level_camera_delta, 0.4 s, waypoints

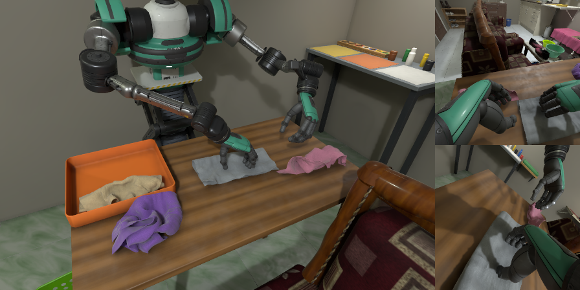R 62 526 664, 1 100 -1, 94 -1 35, 55, tips 15 12 124, 21 82 125, 4 82 125, -13 82 121, -28 85 109. L 226 440 711, -57 81 -16, -45 -15 88, 32, tips 15 -23 124, 21 -70 126, 4 -70 125, -13 -70 122, -28 -73 109. Base. Camera 541, 0 56 83, 100 -1 0

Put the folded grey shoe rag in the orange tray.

R500503500500500500484t501513500i499494500m501497500r500494500l500493500 L500500500500500500501t500500500i500500500m500500500r500500500l500500500 B500500500
